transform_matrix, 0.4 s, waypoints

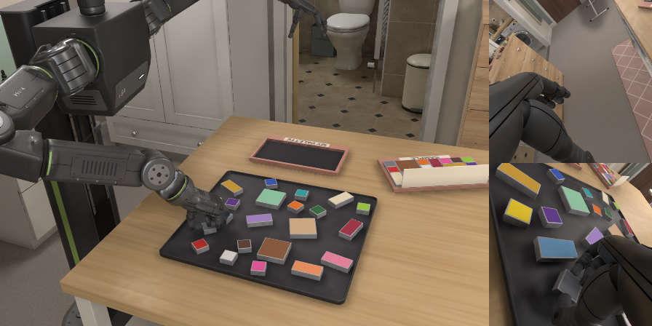R 413 -316 858, 0 -1 -100, 87 49 0, 14, tips 14 20 91, 14 58 92, 5 37 62, -8 34 56, -18 32 50. L 538 359 1092, 0 0 -100, -98 -20 0, 81, tips 13 10 103, 18 -89 104, 3 -90 105, -11 -90 102, -24 -88 86. Base. Camera 704 -1089 1496, -22 83 -50, 97 23 -5
right matrix: -0.486 0.874 -0.002 0.413 0.874 0.486 -0.006 -0.316 -0.004 -0.005 -1.000 0.858; gripper: 0.014; thumb: 0.014 0.020 0.091; index: 0.014 0.058 0.092; middle: 0.005 0.037 0.062; ring: -0.008 0.034 0.056; little: -0.018 0.032 0.050
left matrix: 0.202 -0.979 -0.001 0.538 -0.979 -0.202 0.004 0.359 -0.004 0.000 -1.000 1.092; gripper: 0.081; thumb: 0.013 0.010 0.103; index: 0.018 -0.089 0.104; middle: 0.003 -0.090 0.105; ring: -0.011 -0.090 0.102; little: -0.024 -0.088 0.086
base: 0.000 0.000 0.000

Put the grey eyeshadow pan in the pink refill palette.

right matrix: -0.486 0.874 -0.003 0.413 0.874 0.486 -0.006 -0.316 -0.004 -0.005 -1.000 0.858; gripper: 0.000; thumb: 0.015 0.027 0.088; index: 0.015 0.052 0.089; middle: 0.005 0.037 0.058; ring: -0.008 0.034 0.053; little: -0.017 0.033 0.047
